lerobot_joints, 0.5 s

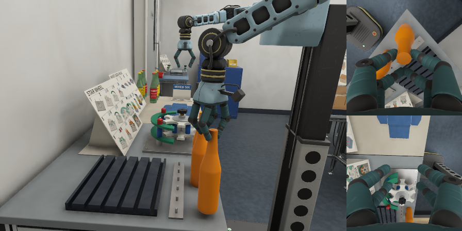R joints 95 64 -105 104 -91 81 32, 463 -306 317, -2 -3 -100, -99 -14 3, 45, tips 19 -31 131, 19 31 131, -19 31 131, -19 -31 131. L joints 64 98 -96 113 80 -59 -114, 319 458 210, 1 0 -100, 67 74 0, 17, tips 18 16 130, 19 -17 131, -19 -5 127, -19 5 126. Torso joints 925. Base. Camera 330 1049 426, 13 -95 -29, -99 -15 4
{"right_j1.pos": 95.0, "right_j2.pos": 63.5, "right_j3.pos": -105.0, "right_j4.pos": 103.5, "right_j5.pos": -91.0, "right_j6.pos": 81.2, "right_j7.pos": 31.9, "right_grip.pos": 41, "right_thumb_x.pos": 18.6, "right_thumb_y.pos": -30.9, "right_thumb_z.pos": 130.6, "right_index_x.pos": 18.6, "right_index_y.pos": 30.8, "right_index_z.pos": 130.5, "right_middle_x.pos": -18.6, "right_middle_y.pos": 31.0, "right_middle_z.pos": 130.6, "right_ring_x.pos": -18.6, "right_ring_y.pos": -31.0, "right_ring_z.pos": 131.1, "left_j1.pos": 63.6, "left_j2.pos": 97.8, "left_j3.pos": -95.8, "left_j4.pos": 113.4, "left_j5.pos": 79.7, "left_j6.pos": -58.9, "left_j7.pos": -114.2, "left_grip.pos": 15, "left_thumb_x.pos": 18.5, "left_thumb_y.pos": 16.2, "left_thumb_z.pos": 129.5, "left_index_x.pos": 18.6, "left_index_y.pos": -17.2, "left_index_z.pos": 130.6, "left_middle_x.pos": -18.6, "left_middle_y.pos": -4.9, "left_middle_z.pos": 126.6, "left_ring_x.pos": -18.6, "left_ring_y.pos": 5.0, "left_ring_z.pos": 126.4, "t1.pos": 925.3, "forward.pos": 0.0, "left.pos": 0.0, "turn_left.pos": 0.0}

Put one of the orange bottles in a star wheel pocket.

{"right_j1.pos": 95.0, "right_j2.pos": 63.6, "right_j3.pos": -105.0, "right_j4.pos": 103.6, "right_j5.pos": -91.1, "right_j6.pos": 81.2, "right_j7.pos": 31.9, "right_grip.pos": 41, "right_thumb_x.pos": 18.6, "right_thumb_y.pos": -31.2, "right_thumb_z.pos": 130.6, "right_index_x.pos": 18.6, "right_index_y.pos": 30.7, "right_index_z.pos": 130.5, "right_middle_x.pos": -18.6, "right_middle_y.pos": 31.2, "right_middle_z.pos": 130.7, "right_ring_x.pos": -18.6, "right_ring_y.pos": -31.5, "right_ring_z.pos": 131.0, "left_j1.pos": 70.8, "left_j2.pos": 86.9, "left_j3.pos": -84.0, "left_j4.pos": 118.4, "left_j5.pos": 82.8, "left_j6.pos": -78.5, "left_j7.pos": -123.0, "left_grip.pos": 2, "left_thumb_x.pos": 18.5, "left_thumb_y.pos": -8.1, "left_thumb_z.pos": 118.0, "left_index_x.pos": 18.6, "left_index_y.pos": 19.3, "left_index_z.pos": 108.6, "left_middle_x.pos": -18.6, "left_middle_y.pos": 17.6, "left_middle_z.pos": 111.6, "left_ring_x.pos": -18.6, "left_ring_y.pos": -17.4, "left_ring_z.pos": 111.4, "t1.pos": 925.5, "forward.pos": 0.0, "left.pos": -0.1, "turn_left.pos": 0.0}
